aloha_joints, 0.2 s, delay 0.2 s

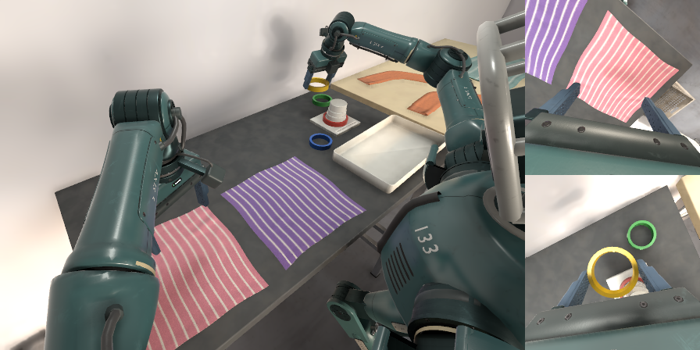R joints 128 66 -117 76 -92 85 39, 523 -530 130, 31 -20 -93, -54 -84 1, 83. L joints 122 36 -103 88 -64 98 -130, 476 181 158, 0 0 -100, 0 100 0, 110. Torso joints 244. Base. Camera 195 358 540, 39 -63 -68, -85 -53 0
[2.136, 0.636, -1.794, 1.532, -1.125, 1.711, -2.264, 1.00, 2.236, 1.159, -2.041, 1.326, -1.604, 1.487, 0.682, 0.75, 0.244, 0.000, 0.000, 0.000]

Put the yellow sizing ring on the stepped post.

[2.136, 0.635, -1.794, 1.531, -1.126, 1.711, -2.264, 1.00, 2.348, 1.411, -2.003, 1.685, -1.703, 1.657, 0.843, 0.65, 0.244, 0.000, 0.000, 0.000]
